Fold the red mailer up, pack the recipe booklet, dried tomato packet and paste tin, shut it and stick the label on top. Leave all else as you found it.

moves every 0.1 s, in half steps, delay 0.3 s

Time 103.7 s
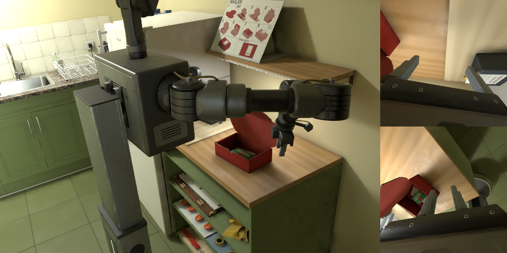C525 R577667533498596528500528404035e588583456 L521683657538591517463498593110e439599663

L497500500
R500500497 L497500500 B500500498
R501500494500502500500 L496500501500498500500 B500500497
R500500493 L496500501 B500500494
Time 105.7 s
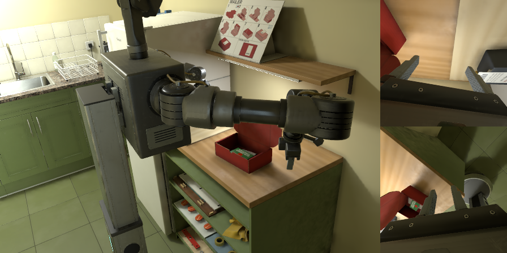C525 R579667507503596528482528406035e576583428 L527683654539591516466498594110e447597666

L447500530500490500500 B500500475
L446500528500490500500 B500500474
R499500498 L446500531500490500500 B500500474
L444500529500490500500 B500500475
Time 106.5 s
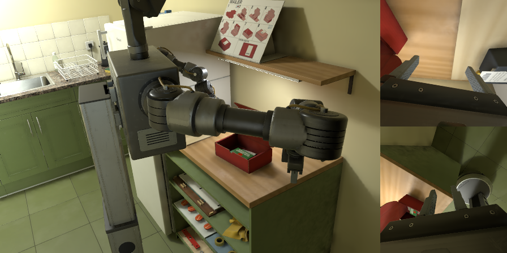C525 R578667486507596527467528410035e563583408 L528683653539591516467498595110e450593669

L447500530500490500500 B500500477
R501498504 L447498530500490500500 B500500477
R501500504 L449500528500490500500 B500500479
R501500504 L450500527500490500500 B500500480
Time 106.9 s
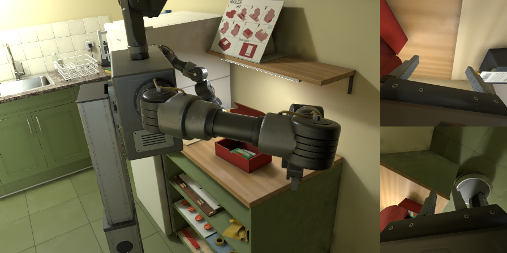C525 R576667476509596527460528413035e556583400 L528683653539591516467498594110e452590669

R501500504498498501500 L450500527500490500500 B500500481
R501500504 L455500524500492500500 B500500482
R502500506 L460500523500492500500 B500500484
R502500506 L461500522500492500500 B500500485
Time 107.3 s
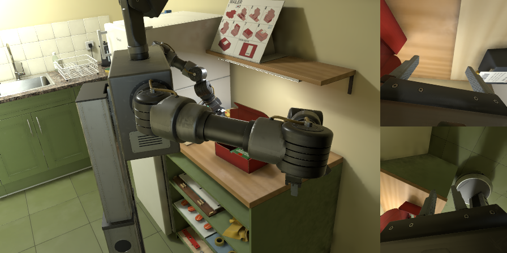C525 R574667470511596526456528415035e550583395 L527683654539591516467498594110e452587669

R502500506 L461500522500492500500 B500500486
R502500506502498499500 L466500518500494500500 B500500488
R500500507 L469500516500494500500 B500500490
R502500509500498500500 L472500513 B500500492
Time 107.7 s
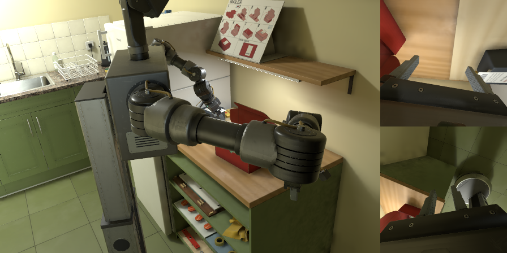C525 R572667464511596525452527417035e545583391 L526683654539591516466498594110e453584669

R502500509 L475500514500496500500 B500500493
R503500508500498500500 L481500512500496500500 B500500495
R503500508500498500500 L484500509
R503500508500498500500 L486500508500496500500 B500500499
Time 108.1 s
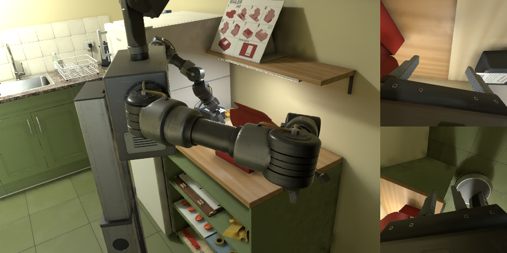C525 R571667462512596525451528417035e543583390 L524683655539591517465498594110e453582669

R503500508500498500500 L489500506
R502498506 L492500503
R502500506 L494500502
hold
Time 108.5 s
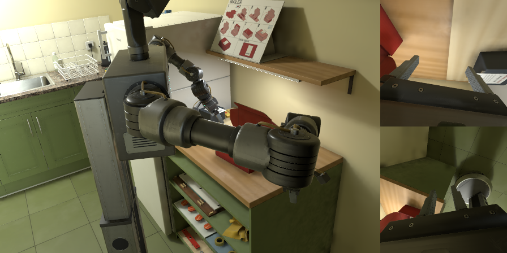C525 R572667463512596525451528417035e543583391 L523683656539591517464498593110e451580669

hold
L500498500
hold
hold
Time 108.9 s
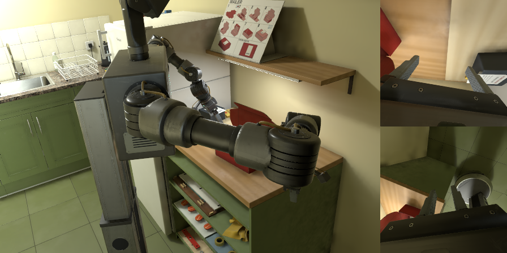C525 R572667464512596525452528417035e544584391 L522683657539591517463498593110e451580669

L500500500
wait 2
R500504500 L500498500
R500508500e500508500 Le494504499
R500516500e500516500 Le492510499
R500522500e500524500 Le489516498
R500528500e500530500 Le487518500
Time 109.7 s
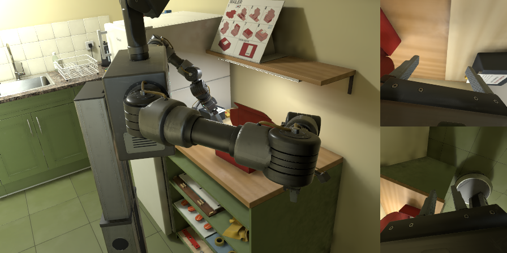C525 R572667464512596525452528417035e544584391 L522682657539591517463498593110e450580669

R500534500e500534500 Le486522498
R500540500e500538500 L500498500e484524499
R500542500e500540500 Le486524498
R499546498e500542500 Le486526498
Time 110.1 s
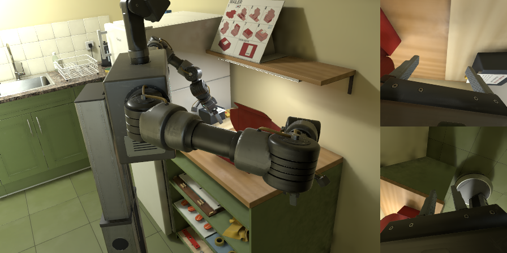C525 R572672464512596525452528417035e544590391 L522683657539591517463498593110e448584669

R499546498e500544500 Le486530498
R500546500e500546500 Le486534498
R500544500e500546500 Le486536498
R500544500e500546500 Le486538498
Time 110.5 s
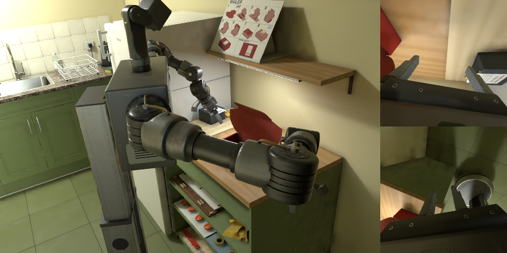C525 R572681464512596525452528417035e544598391 L522682657539591517463498593110e445589669

R500542500e500544500 L500500500e488538497
R500538500e499542498 Le490538497
R499534498e499538498 Le492538499
R499530498e499532498 Le493532498
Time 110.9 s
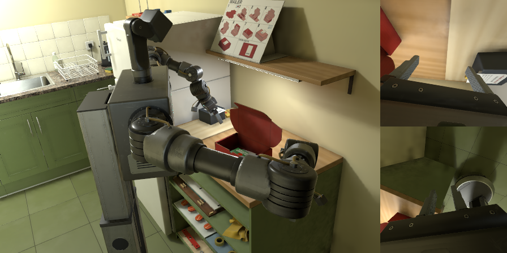C525 R572689464512596525452528417035e544606391 L522682657539591517463498593110e442596668

R500522500e500524500 L500502500
R500516500
hold
hold
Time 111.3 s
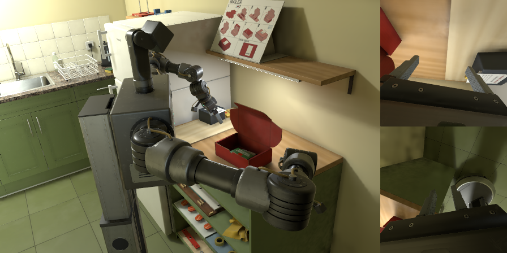C525 R572696464512596525452528417035e544613391 L522682657539590517463498593110e441602668

hold
L500500500
hold
hold
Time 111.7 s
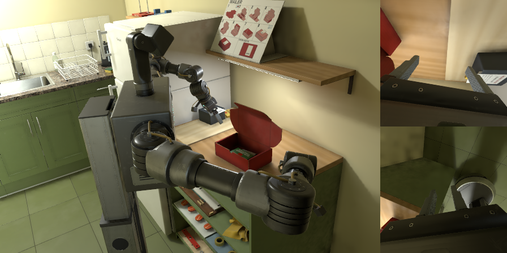C525 R572697464512596525452528417035e544614391 L522683657539591517463498593110e441602668

Le504488499
Le509478498
Le506470498
R500500500 Le506474498
Le506474498
Le506474498
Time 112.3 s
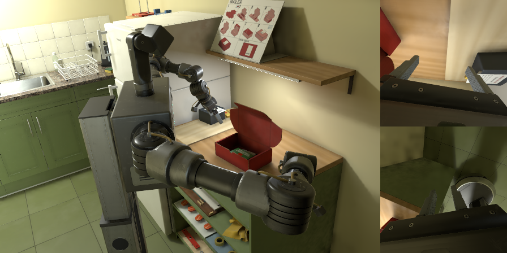C525 R572697464512596525452528417035e544614391 L522683657538591517463498593110e442598668

Le510472497
Le510470497
Le512468496
Le514466495
